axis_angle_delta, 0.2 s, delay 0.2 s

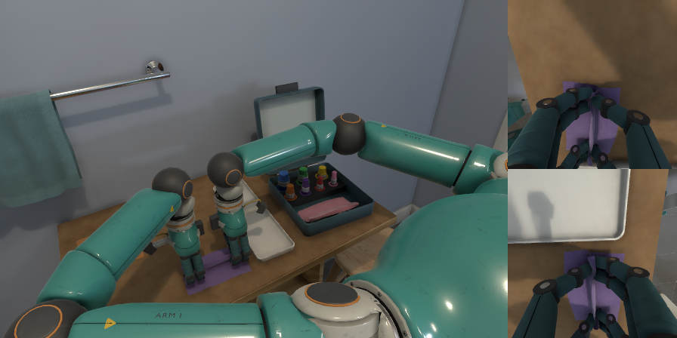R 446 185 15, -1 1 -100, -99 14 1, 0, tips 0 -8 143, 12 8 144, -12 7 144. L 460 290 15, -1 0 -100, 99 -14 -1, 0, tips 0 7 143, 12 -7 144, -12 -7 145. Camera -40 427 593, 71 -45 -54, -56 -83 -5

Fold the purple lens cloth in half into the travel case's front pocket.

right position: 0.0 0.0 1.2; rotation: -0.31 0.92 0.23 0.1; thumb: 0.0 0.2 0.0; index: 0.0 -0.1 0.0; middle: 0.0 0.0 0.0
left position: 0.0 0.1 1.2; rotation: 0.97 -0.15 0.19 0.1; gripper: 0.0; thumb: 0.0 -0.2 -0.1; index: 0.0 0.2 0.0; middle: 0.0 0.2 0.0
